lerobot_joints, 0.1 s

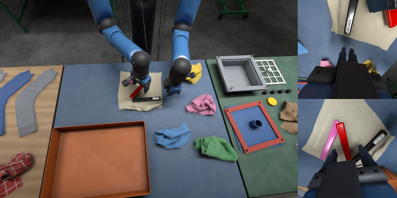R joints -35 4 103 0 -107 -105, 388 0 45, 0 0 -100, 64 77 0, 70. L joints -10 1 110 0 -111 -73, 427 156 62, 0 0 -100, -99 -13 0, 13. Torso joints 706. Base. Camera 738 10 704, -39 5 -92, 0 100 6
{"right_j1.pos": -35.1, "right_j2.pos": 4.1, "right_j3.pos": 103.1, "right_j4.pos": -0.2, "right_j5.pos": -107.3, "right_j6.pos": -105.2, "right_grip.pos": 74, "left_j1.pos": -9.7, "left_j2.pos": 0.8, "left_j3.pos": 109.9, "left_j4.pos": 0.0, "left_j5.pos": -110.8, "left_j6.pos": -72.6, "left_grip.pos": 13, "t1.pos": 705.6, "forward.pos": 0.0, "left.pos": 0.0, "turn_left.pos": 0.0}

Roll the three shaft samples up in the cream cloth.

{"right_j1.pos": -35.2, "right_j2.pos": 3.7, "right_j3.pos": 101.0, "right_j4.pos": -0.1, "right_j5.pos": -104.8, "right_j6.pos": -105.2, "right_grip.pos": 74, "left_j1.pos": -9.8, "left_j2.pos": 0.8, "left_j3.pos": 109.9, "left_j4.pos": 0.0, "left_j5.pos": -110.8, "left_j6.pos": -72.6, "left_grip.pos": 13, "t1.pos": 705.6, "forward.pos": 0.0, "left.pos": 0.0, "turn_left.pos": 0.0}
